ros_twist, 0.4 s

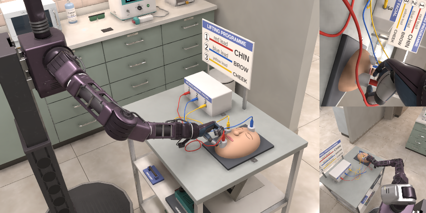R 544 -495 78, 50 -76 -40, 86 49 15, 15, tips 14 19 91, 14 58 92, 5 36 63, -8 34 56, -18 32 50. Base. Camera -94 -1254 938, 36 74 -57, 87 -48 -8

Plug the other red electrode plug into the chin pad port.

twist: {linear: {x: -0.041, y: 0.059, z: 0.030}, angular: {x: 0.00, y: 0.00, z: 0.00}}
gripper: {position: 0.013}
thumb: {thumb_x: 0.000, thumb_y: 0.003, thumb_z: 0.001}
index: {index_x: 0.000, index_y: 0.000, index_z: 0.000}
middle: {middle_x: 0.000, middle_y: 0.000, middle_z: 0.000}
ring: {ring_x: 0.000, ring_y: 0.000, ring_z: 0.000}
little: {little_x: 0.000, little_y: 0.000, little_z: 0.000}
cmd_vel: {linear: {x: 0.000, y: 0.000}, angular: {z: 0.000}}
